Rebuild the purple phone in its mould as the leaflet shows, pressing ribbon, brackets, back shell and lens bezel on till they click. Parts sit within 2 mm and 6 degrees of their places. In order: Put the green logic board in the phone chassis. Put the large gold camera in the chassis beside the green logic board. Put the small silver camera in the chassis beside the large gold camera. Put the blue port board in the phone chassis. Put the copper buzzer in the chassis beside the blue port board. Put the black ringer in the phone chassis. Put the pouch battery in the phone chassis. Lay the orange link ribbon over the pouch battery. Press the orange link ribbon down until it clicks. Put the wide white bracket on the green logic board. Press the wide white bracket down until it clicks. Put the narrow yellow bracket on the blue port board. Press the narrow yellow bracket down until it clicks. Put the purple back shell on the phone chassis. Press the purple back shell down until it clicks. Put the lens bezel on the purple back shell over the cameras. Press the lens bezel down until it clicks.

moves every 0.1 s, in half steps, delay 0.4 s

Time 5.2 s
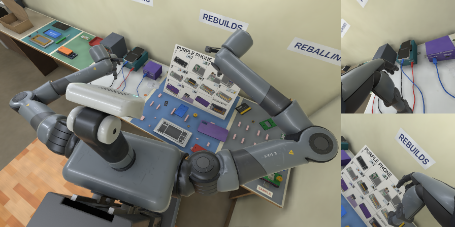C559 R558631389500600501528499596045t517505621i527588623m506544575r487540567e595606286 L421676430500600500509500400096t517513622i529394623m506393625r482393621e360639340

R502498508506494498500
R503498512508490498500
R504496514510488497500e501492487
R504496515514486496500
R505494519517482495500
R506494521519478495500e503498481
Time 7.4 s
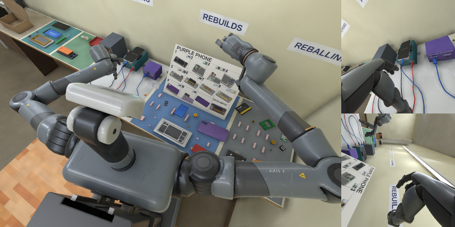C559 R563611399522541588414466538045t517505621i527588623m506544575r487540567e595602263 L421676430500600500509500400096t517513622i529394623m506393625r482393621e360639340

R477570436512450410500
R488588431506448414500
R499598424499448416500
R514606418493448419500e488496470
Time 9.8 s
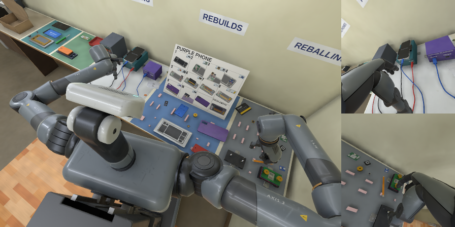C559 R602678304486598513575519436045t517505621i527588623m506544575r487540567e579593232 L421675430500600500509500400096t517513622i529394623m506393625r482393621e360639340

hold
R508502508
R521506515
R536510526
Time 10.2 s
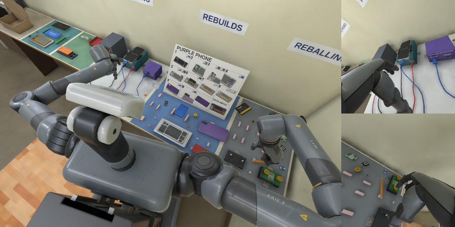C559 R603678303487599511575517436045t517505621i527588623m506544575r487540567e579593232 L421676430500600500509500400096t517513622i529394623m506393625r482393621e360639340

R550516534
R563520544
R573522549
R576522553
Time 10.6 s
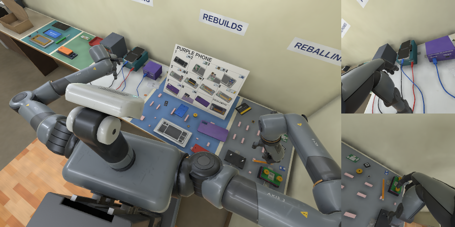C559 R606679305487599511575517436045t517505621i527588623m506544575r487540567e581594234 L421676430500600500509500400096t517513622i529394623m506393625r482393621e360639340

R576524553
R576524553
R576526553
R576526553
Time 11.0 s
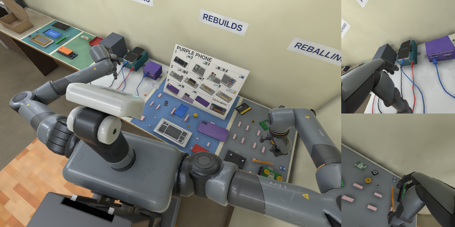C559 R620683315486598511575517436045t517505621i527588623m506544575r487540567e588597244 L421676430500600500509500400096t517513622i529394623m506393625r482393621e360639340

R574528553
R573532551501500498500
R570534548e508538572
R556532539e502528562
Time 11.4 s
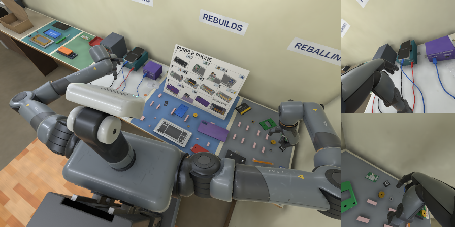C559 R636689327486598511575518436045t517505621i527588623m506544575r487540567e594604257 L421676430500600500509500400096t517513622i529394623m506393625r482393621e360639340

R538526527
R520518513
R507512504
R502506501
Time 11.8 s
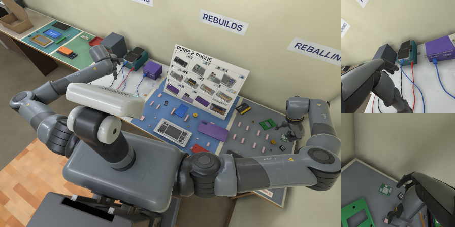C559 R651696337486598511575518436045t517505621i527588623m506544575r487540567e598613273 L422675430500600500509500400096t517513622i529394623m506393625r482393621e360639340

hold
hold
hold
hold
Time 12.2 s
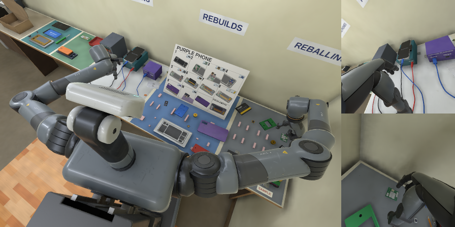C559 R655700340486598511575518436045t517505621i527588623m506544575r487540567e597617280 L421676430500600500509500400096t517513622i529394623m506393625r482393621e360638340

R501510498
R501520498502502499500
R501524498
R499522498500500500500
R499516498
R500510500 L500500500
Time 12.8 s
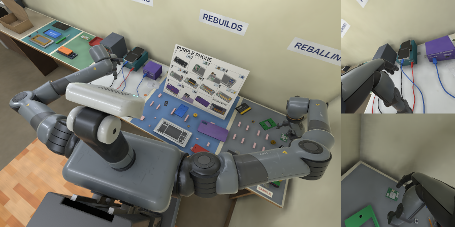C559 R655701340487598511575518436045t517505621i527588623m506544575r487540567e598617280 L421676430500600500509500400096t517513622i529394623m506393625r482393621e360638340

R500506500
R500504500
hold
hold
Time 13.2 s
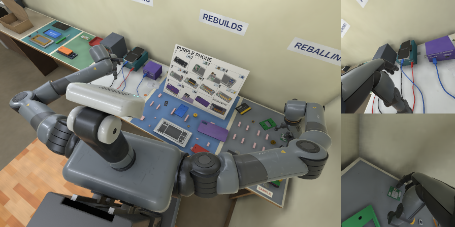C559 R655706340487598512575518436045t517505621i527588623m506544575r487540567e598619281 L422676430500600500509500400096t517513622i529394623m506393625r482393621e360638340

hold
R496500501
R491500504
R489500505i500499500
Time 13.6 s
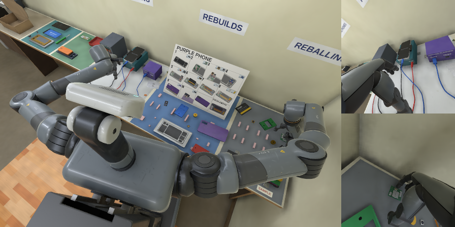C559 R655707340487598512575518436045t517505621i527588623m506544575r487540567e598620281 L422676430500600500509500400096t517513622i529394623m506393625r482393621e360639340

R489500505
R493500504
hold
hold
hold
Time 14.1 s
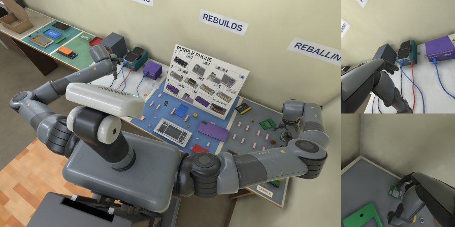C559 R654707340487598512575518436045t517505621i527589623m506544575r487540567e598620281 L422676430500600500509500400096t517513622i529394623m506393625r482393621e360639340

R500490500t500504494i500495492
R502480499499500498500t500511487i499489487
R509480494494498491500t500511488i499489488
R514488490488498485500t500508494i500495496
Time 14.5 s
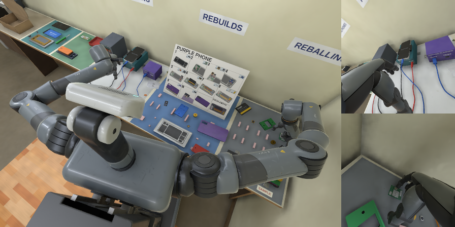C559 R653707341487598512575518436045t517505621i527588622m506544575r487540567e597619281 L422676430500600500509500400096t517513622i529394623m506393625r482393621e360639340

R516500490485498483500t500506500i499495499m500500499r500500498
R514508492488498485500t500499499i500501499m500499500r500500499
R511510495492500492500t500501498i500499498m500499500
R503508497495500497500i500499499m500500501r500500501
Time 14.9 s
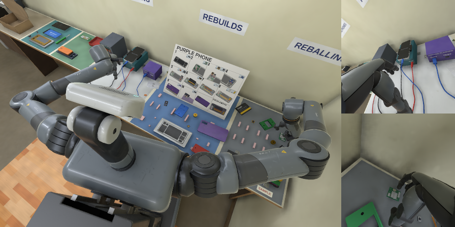C559 R654704340490599510575514436030t517514611i527577611m506544575r487540567e597618280 L422676430500600500509500400096t517513622i529394623m506393625r482393621e360639340

hold
Rt500507498i499492497m500500499r500500499
Rt500501500i500499500m500500499r500500501
Ri500501500r500500501
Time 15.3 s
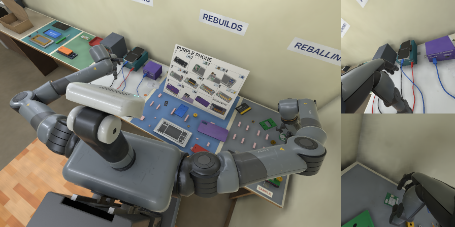C559 R657705338499600501577501436026t517517609i527575609m506543575r487540566e597619283 L422676430500600500509500400096t517513622i529394623m506393625r482393621e360639340

Rr500500501
hold
hold
R501512498
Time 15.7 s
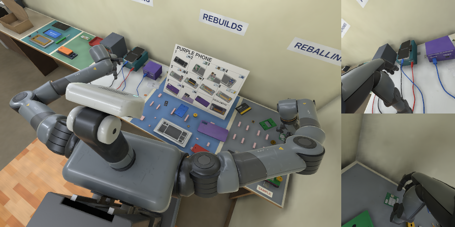C559 R657705338500600500577500436019t517522607i526570608m506543575r487540566e597619284 L422676430500600500509500400096t517513622i529394623m506393625r482393621e360639340

R501522496
R501528498
R502526499
R499520498
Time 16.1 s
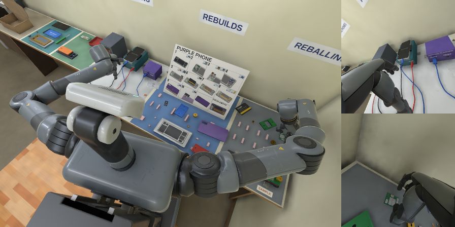C559 R657705338500600500577500436023t517519608i526573609m506544574r487540567e597619284 L422676430500600500509500400096t517513622i529394623m506393625r482393621e360639340

R500512500
R500508500
hold
hold
